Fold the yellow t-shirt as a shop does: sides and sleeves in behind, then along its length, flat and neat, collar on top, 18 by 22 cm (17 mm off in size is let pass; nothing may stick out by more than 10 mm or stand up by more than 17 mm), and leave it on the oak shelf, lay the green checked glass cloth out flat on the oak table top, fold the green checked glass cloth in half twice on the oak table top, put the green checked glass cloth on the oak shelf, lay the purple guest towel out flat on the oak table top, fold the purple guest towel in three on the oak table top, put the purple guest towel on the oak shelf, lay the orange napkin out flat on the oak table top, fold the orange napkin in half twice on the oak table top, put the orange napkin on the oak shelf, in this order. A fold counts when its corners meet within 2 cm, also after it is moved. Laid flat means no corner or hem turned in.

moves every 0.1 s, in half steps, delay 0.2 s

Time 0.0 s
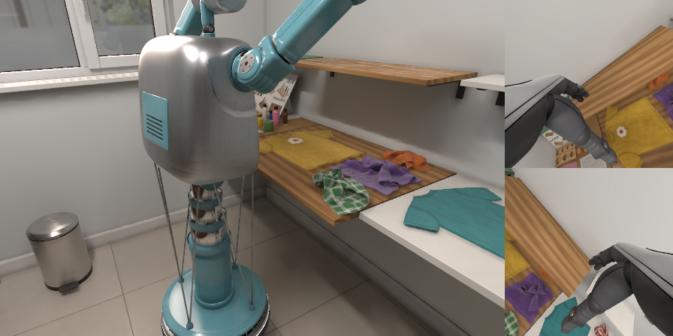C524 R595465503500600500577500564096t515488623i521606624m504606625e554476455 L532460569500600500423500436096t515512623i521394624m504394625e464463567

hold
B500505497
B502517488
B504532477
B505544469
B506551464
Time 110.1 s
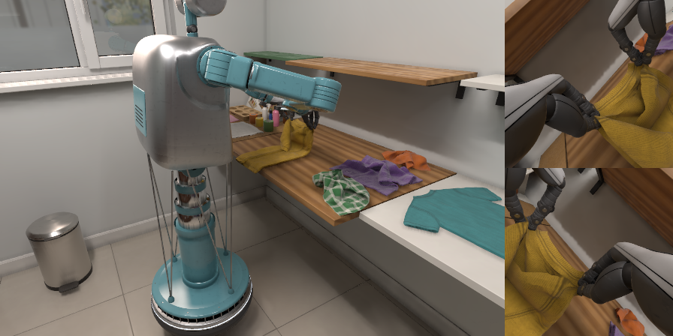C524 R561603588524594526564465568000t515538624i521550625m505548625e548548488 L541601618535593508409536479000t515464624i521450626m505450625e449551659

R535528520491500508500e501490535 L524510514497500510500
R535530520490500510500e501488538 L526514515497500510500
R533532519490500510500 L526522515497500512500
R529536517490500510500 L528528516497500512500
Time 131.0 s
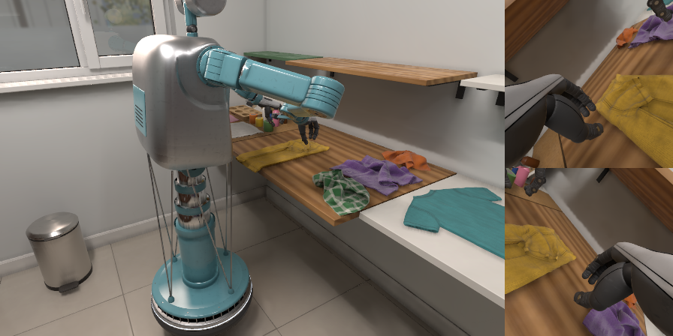C524 R552606556517597519562474574026t515526624i521567625m504568625e542544459 L524606616526597504405526485024t515473624i521433625m504434625e440548664

hold
hold
B497500500
B488500500
B475500500
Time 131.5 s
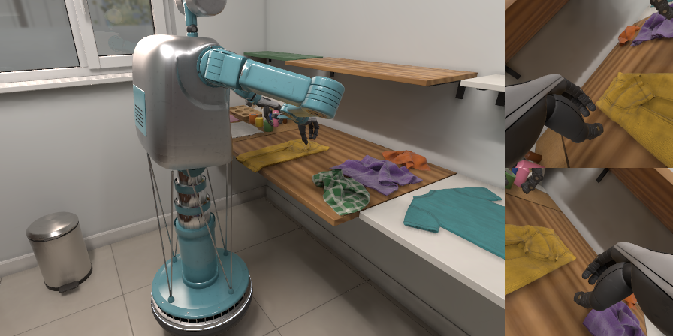C524 R552606556516597520562474574026t515526624i521567625m504568625e542544459 L523606617525597504405526483024t515473624i521433625m504434625e439548664

B462500500
B451500500
B444500500
B440500500
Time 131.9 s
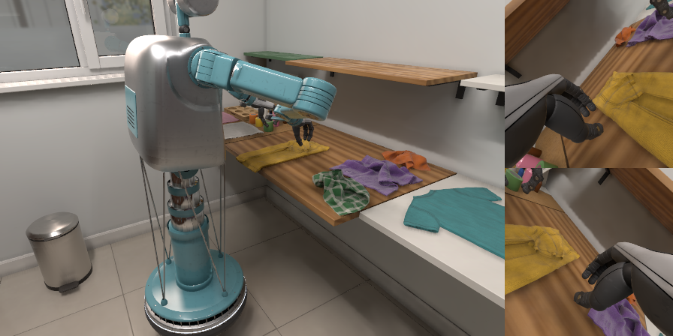C524 R544606551516597520562475574026t515526624i521567625m504568625e533544454 L514606612525597504405525483024t515473624i521433625m504434625e430548659

B439500500
B441500500
B447500499
B455500499
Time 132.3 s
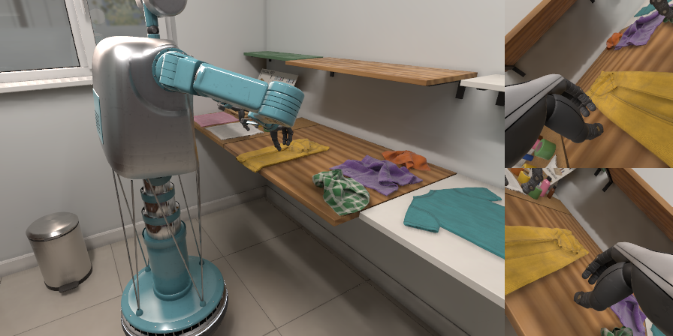C524 R521606538516597520562474574026t515526624i521567625m504568625e511544441 L491606599525597504405526484024t515473624i521433625m504434625e408548646

B465500500
B476500500
B489500500
L503502502500500500500
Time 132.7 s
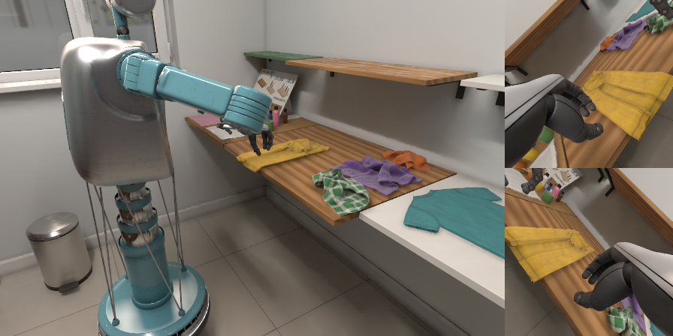C524 R502606527517597520562474574026t515526624i521567625m504568625e493544430 L473606588526597504405526484024t515473624i521433625m504434625e390548636

hold
hold
hold
hold
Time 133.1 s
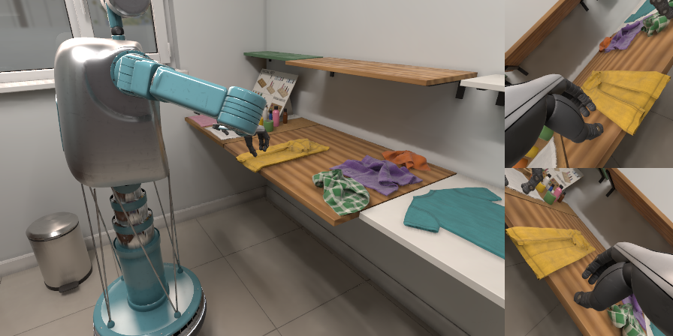C524 R501606526516597520562474574026t515526624i521567625m504568625e490544429 L472606587525597504405526484024t515473624i521433625m504434625e387549634

hold
R499502502501500498500t500498500i500502500m500502500 L498502499501500498500t500503500i500498500m500497500
R496506502505500496500t500492500i500508500m500507500 L497506498501500494500t500508500i500492500m500492500
R490514506510502490500t500487500i500513500m500513500 L494514494503498486500t500513500i500487500m500487500
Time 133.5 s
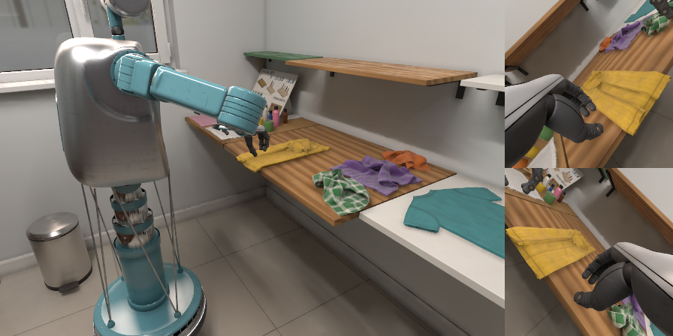C524 R501606526516597520562474574026t515526624i521567625m504568625e490544429 L471606587526597504405526484024t515473624i521433625m504434625e387549634

R486520508515502486500t500488500i500512500m500512500 L492520491505498480500t500513500i500488500m500487500
R481524512519502483500 L488524489505498475500i500492500
R480528514523502481500 L486528488505498471500
R479530516524502479500 L485530487506498469500
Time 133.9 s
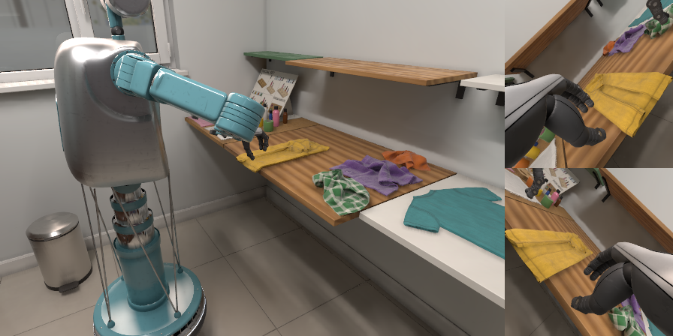C524 R499608527523594526561465571048t515515625i521579625m504579625e489549429 L470608586534594507408535484047t515484624i521422625m504422625e385554633

R480530514525502477500 L486530488506498469500
R480528514525502477500 L486530488506498469500e482546478
R480530514524502479500 L486530488506498469500e486544476
R479530516524502479500 L486530488507498467500e488544472
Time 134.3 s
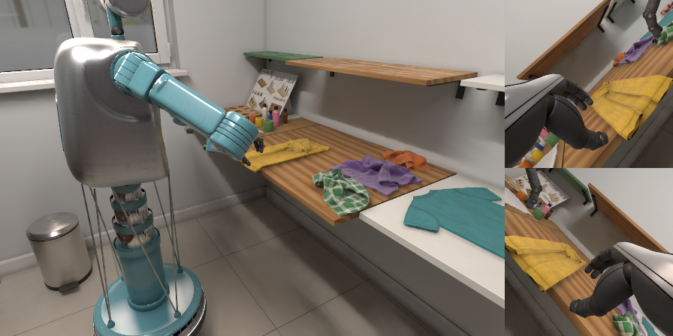C524 R495614531537584540555445563055t515512624i521582625m504582625e485561430 L468614584553584511418555484055t515488624i521418625m504418625e379565630

R479530516524502479500 L487530486507498467500
R482532515524502479500e478548534 L491532488506498469500
R484534516524502479500e477546540 L493534489506498469500
R487538518524500479500 L498538492506498469500
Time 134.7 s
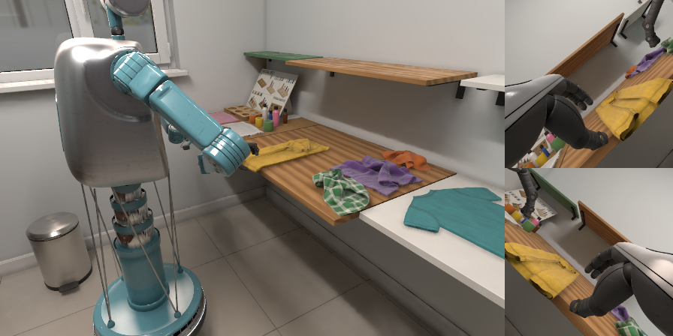C524 R491620535549569553547427550055t515512624i521582625m504582625e479573435 L466620581571568516433573486055t515488624i521418625m504418625e377574624

R492542518522500478500 L504540493506498469500
R495544518522500478500 L508544493508500470500
R498542520521500480500 L512544495507500472500
R502536520516500484500 L514536499506500478500
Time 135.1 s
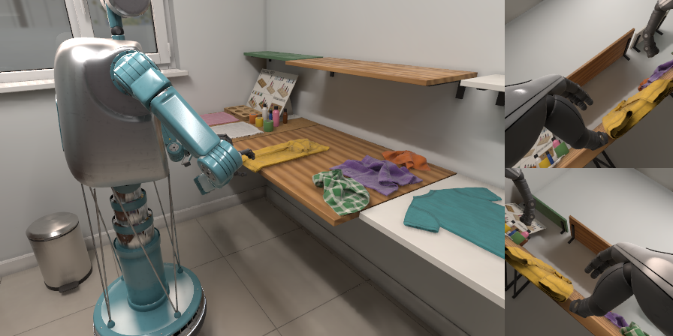C524 R489627539559550563534413536055t515512624i521582625m504582625e473583444 L466627579585549519452587488055t515488624i521418625m504418625e378584615

R508528518512500486500 L518528501504500484500
R514516520507502492500 L521516503503500490500
R519508520504502498500 L525508505
R521502519 L527502509
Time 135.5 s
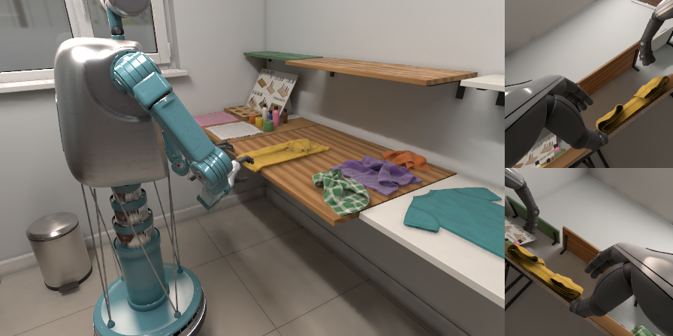C524 R489634543564533569522405524055t515512624i521582625m504582625e466591455 L469634579592533521468594493055t515488624i521418625m504418625e383591604

R520502521 L530500508500500500500
R520500521 L528500507
R520500521 L528500507
R520500518 L526500508
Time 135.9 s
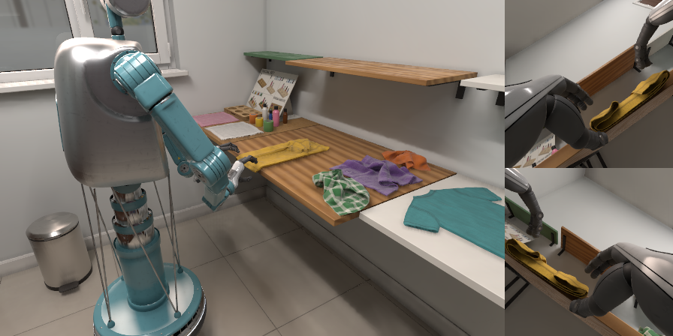C524 R494635547565530569521405522055t515512624i521582625m504582625e465592461 L475635580593531521470595493055t515488624i521418625m504418625e387591600

R514502515 L522500506
R510500510 L514502503
R506500506 L508502502
R502500504
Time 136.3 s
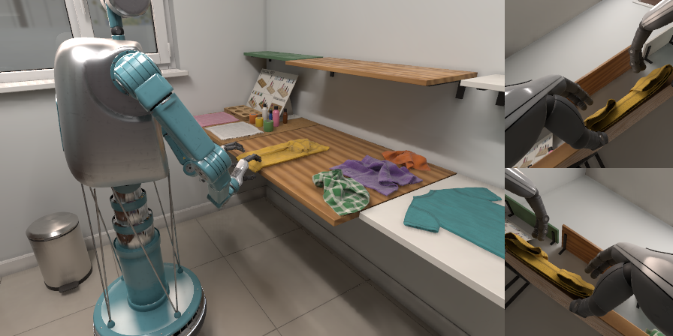C524 R497635551565531569521405522055t515512624i521582625m504582625e465592465 L480635581593531521470595493055t515488624i521418625m504418625e390591598

hold
hold
hold
Rt500506500i500495500m500495500 L498498499t500494500i500505500m500505500
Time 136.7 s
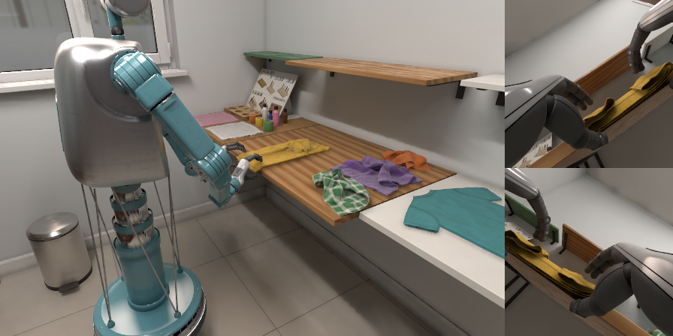C524 R498635552565531569521405522055t515512624i521582625m504582625e465591466 L481636582593531521470595493055t515488624i521418625m504418625e391591598

R498498499
Ri500495500m500495500 Lt500494500i500505500m500505500
R499498497t500504500i500495500m500495500 L497498501t500496500i500505500m500505500
R499498497t500504500m500495500 Lt500496500i500505500m500505500
Rt500504500i500496500m500495500 Li500505500m500505500
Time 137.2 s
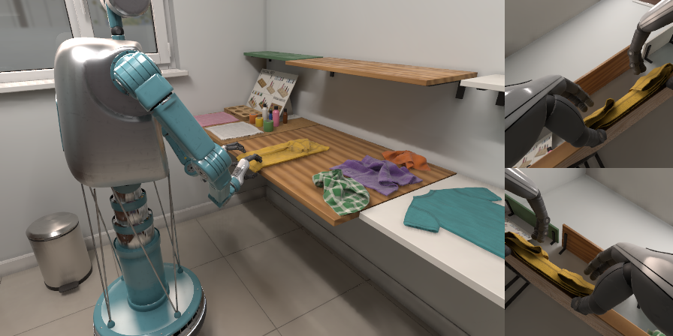C524 R498635552565531569521405522045t515517625i521577625m504577625e465591465 L481635581593531521470595493045t515483624i521423625m504422625e390591598

R498498499t500504500i500496500m500495500 L498498499t500497500i500505500m500505500
Rt500504500i500496500m500495500 Lt500496500i500505500m500504500
R499498497t500504500i500496500m500495500 L497498501t500496500i500505500m500504500
Rt500505500i500496500m500495500 Lt500496500i500505500m500504500
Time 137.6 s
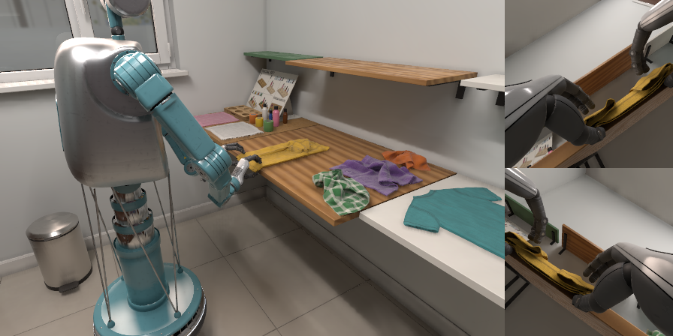C524 R498635552565531569521405522035t515521625i521572625m504571625e465591465 L481635581593531521470595493035t515479624i521429625m504429625e390591599

R498498499t500505500i500496500m500495500 L498498499t500496500i500505500m500504500
R498498499t500505500i500496500m500495500 Lt500496500i500505500m500504500
Rt500505500i500496500m500495500 L498498499t500496500i500505500m500504500
R498500499t500505500i500496500m500495500 Lt500496500i500505500m500504500
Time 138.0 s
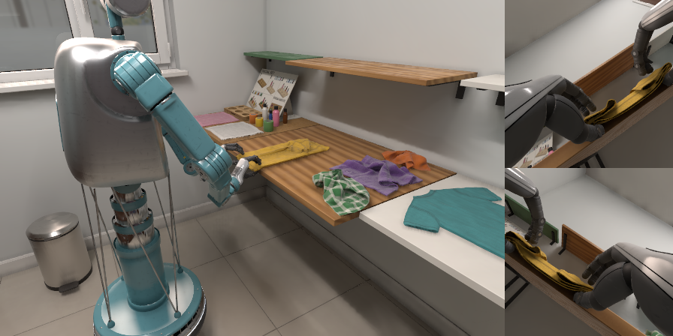C524 R498634551565531569521405522024t515527625i521567625m504565625e466591464 L480635581593531521470595493025t515475624i521435625m504434625e390591599

R498498499t500505500i500496500m500495500 L498498499t500495500i500505500m500505500
R498498499t500505500i500496500m500495500 Lt500495500i500505500m500505500
R499498497t500505500i500496500m500495500 L497498501t500495500i500505500m500505500
Rt499505500i500496500m500494500 Lt499495500i500505500m500505500
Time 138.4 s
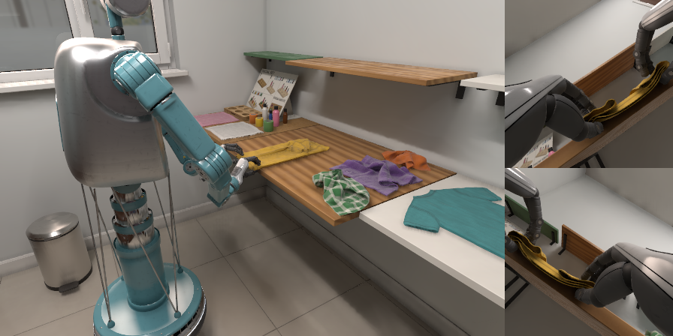C524 R497634551565531569521405522013t516532625i521562625m504559626e466591463 L480634581593531521470595493015t516470624i521441625m504439625e389591600

Rt499505500i500495500m500494500 Lt499495500i500506500m500505500
Rt500506499i500495500m500494499 Lt500494500i500506499m500505500
Rt500506500i500495500m500493499 Lt500493500i500508498m500505500
Rt500507500i500494500 Lt500493499m500505499
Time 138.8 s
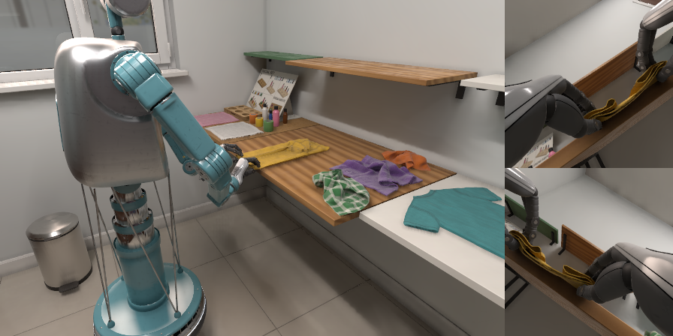C524 R497634551565531569521405522003t515537625i521557625m504553626e466591463 L480634581593531521470595493005t515466625i521446626m504444625e389591600

Rt500503499i500493499m501497499 Lt500496499m500506499
Ri500491498 Lt501489497i499507498m500504498
Rt501515496i499491497m501493497 Lt503474490i497516493m501508495
Rt502530489i498484493m501488494 Lt505461481i496524488m501512493
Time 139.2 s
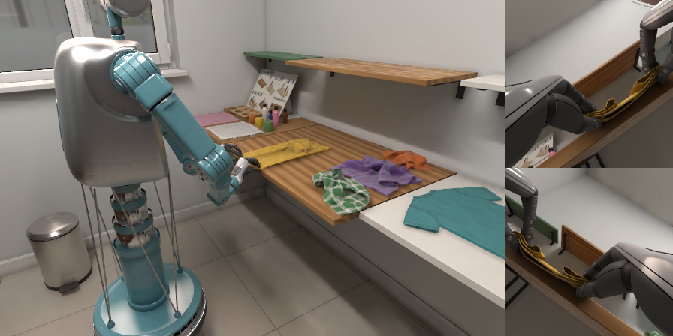C524 R497634551565531569521405522001t515537627i521555627m503551628e466591463 L480634581593531521470595493001t515464626i522449626m504448626e389591600

Rt505543479i497476487m501483491 Lt506456477i494526486m501514492
Rt506545476i498473485m501482489 Li493522488
Li495524487
Li495526486
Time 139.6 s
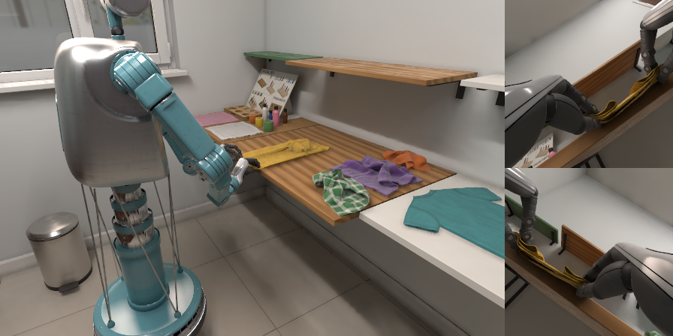C524 R497634551565531569521405522000t515538626i520552626m505552628e466591463 L480634581593531521470595493000t513463625i523452625m503449625e389591600

R500500500
hold
R500500500 L500500500
R500496500499500502500 L500496500
R500490500496500502500 L500490500498500503500
R502480501493500505500 L502480501498498508500m499514492e498484529
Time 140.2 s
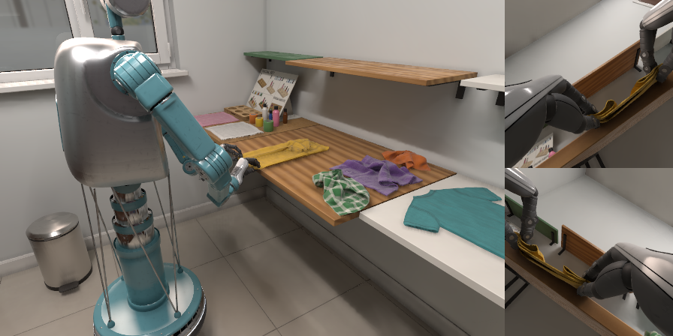C524 R497634551565531569521405522000t515538626i521552626m504552628e466591463 L480634581593531521470595493000t513462625i522451625m506448626e389591600

R505470503492500507500e531476474 L503470502499498511500
R508462502490500510500 L507462504497500514500
R509458505489500512500 L510458506496502516500m501514492
R512458507489498512500 L514456508497500514500
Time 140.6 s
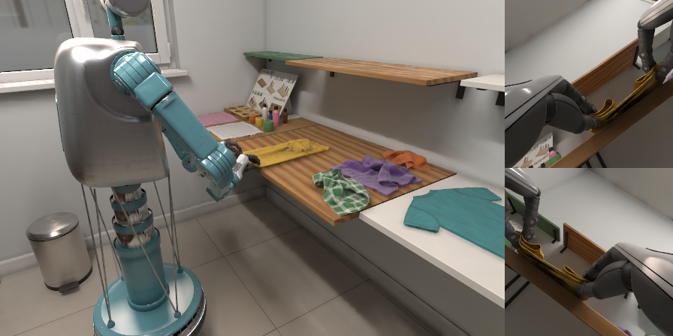C524 R497630551564536568525407526000t515538626i521552626m504552628e470588459 L480630581591536521465593492000t513462625i522451625m504449625e388588605

R517458510490498510500 L517458510498500515500
R519460511490500510500 L519460511497500517500
R519460511489500512500 L519460511496500516500m503513493
R521458512487500511500 L519460511496500516500
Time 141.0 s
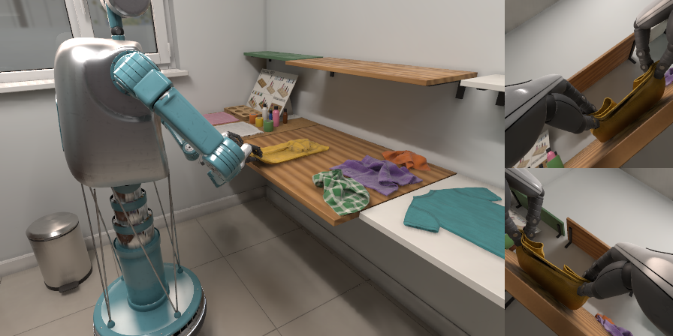C524 R500622553560547564532412534000t515538626i521552626m504552628e476582453 L483622583586547520454588490000t513462625i522451625m502450625e387582614

R521460512488500509500e526468494 L521460512497500514500e508466526
R520462514490500510500e526468499 L523460513497500514500t507458477
R524464514489500512500e525468501 L523464513496500516500
R526466515489500512500 L524466514496500516500
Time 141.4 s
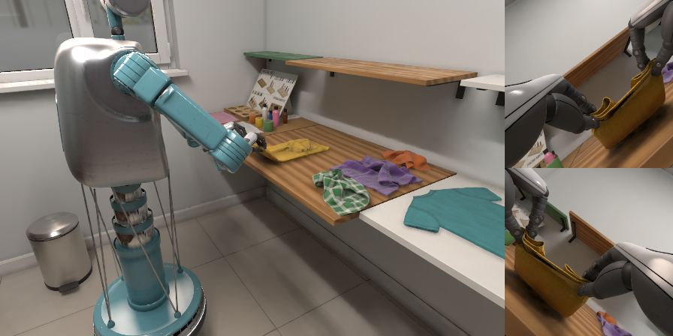C524 R504613555556557560539418542000t515538626i521552626m504552628e481576451 L487613585580557519444582487000t513462625i522451625m503450625e387576620

R528466516490500510500i497474486 L528466516498500515500
R530470517490500510500 L530468517498500515500
R530470517490500510500 L531470518497500514500
R530468517488500509500 L530470517497500514500
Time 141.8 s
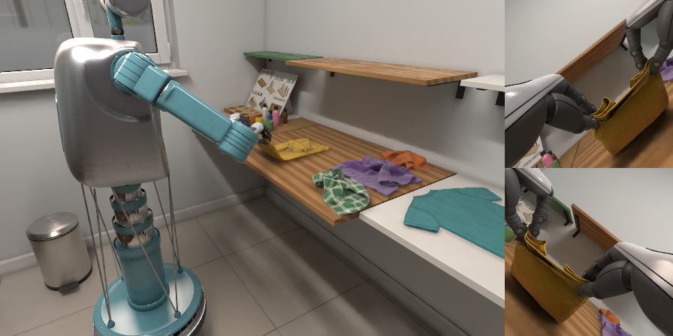C524 R509606558551566555545425548000t515538626i521552626m504552628e486570451 L492606588573566517435575485000t513462625i522451625m503450625e390569624

R530468517488500509500 L530470517497500514500e524460511
R530470517490500510500 L530470517497500514500
R530470517490500510500 L530470517497500514500
R528472516490500510500e520458518 L526472515497500514500
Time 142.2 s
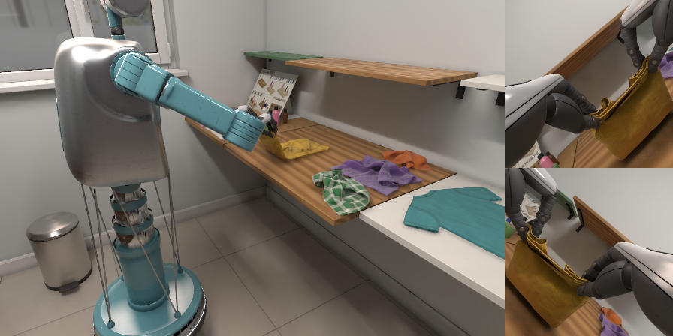C524 R515600562546574549550433554000t515538626i522552626m504551627e491563454 L498600592565574515428567483000t513462625i522451625m503450625e394562626

R523476513491500508500e518460517 L523476513498500512500
R516484509494500506500 L516484509
R509492505 L510490506500500504500
R503496502499500502500
